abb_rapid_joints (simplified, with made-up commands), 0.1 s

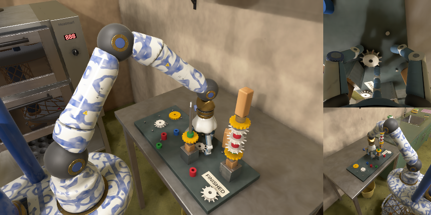R joints -17 35 -29 103 22 48 29, 524 -37 37, 0 0 -100, 64 -77 0, 72, tips 0 -44 147, 38 22 147, -38 22 147. Torso joints 570. Base. Camera 94 -488 661, 40 71 -58, 85 -52 -5
MoveAbsJ [-17.4,34.8,-28.9,102.6,21.6,48.2,28.7], v10, fine, tool0;
g_MoveTo 72.1;
Set_thumb [0.0,-44.0,146.5];
Set_index [38.1,21.6,146.6];
Set_middle [-38.3,22.2,146.7];
Set_torso [570.3];
Set_base [0.0,0.0,0.0];

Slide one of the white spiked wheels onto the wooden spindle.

MoveAbsJ [-17.4,34.8,-28.8,102.6,21.7,48.2,28.7], v10, fine, tool0;
g_MoveTo 63.7;
Set_thumb [0.0,-38.0,146.5];
Set_index [33.1,18.7,146.6];
Set_middle [-33.3,19.2,146.7];
Set_base [-0.2,0.1,0.0];
